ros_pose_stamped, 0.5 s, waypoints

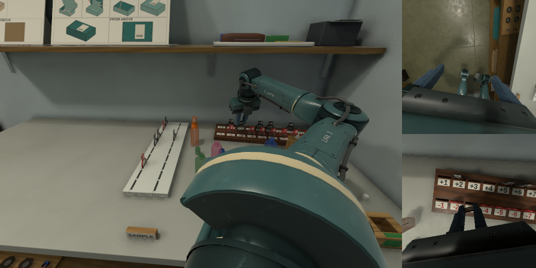R 173 -779 88, 12 -33 -94, -83 -55 9, 19. L 520 169 247, 0 0 -100, 0 -100 0, 110. Base. Head -67 29. Camera 65 -83 406, 34 -80 -49, -92 -39 0
right_pose: {position: {x: 0.1733, y: -0.7790, z: 0.0881}, orientation: {x: 0.871, y: -0.458, z: 0.132, w: 0.122}}
right_gripper: {position: 0.0193}
left_pose: {position: {x: 0.5200, y: 0.1693, z: 0.2466}, orientation: {x: 1.000, y: 0.001, z: 0.001, w: 0.001}}
left_gripper: {position: 0.1100}
base: {forward: 0.0000, left: 0.0000, turn_left: 0.000}
head: {pan: -1.166, tilt: 0.509}

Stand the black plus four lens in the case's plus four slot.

right_pose: {position: {x: 0.1501, y: -0.8600, z: 0.0891}, orientation: {x: 0.793, y: -0.583, z: 0.112, w: 0.133}}
right_gripper: {position: 0.0164}
left_pose: {position: {x: 0.5200, y: 0.1691, z: 0.2471}, orientation: {x: 1.000, y: 0.000, z: 0.000, w: 0.000}}
base: {forward: 0.0000, left: -0.0001, turn_left: 0.000}
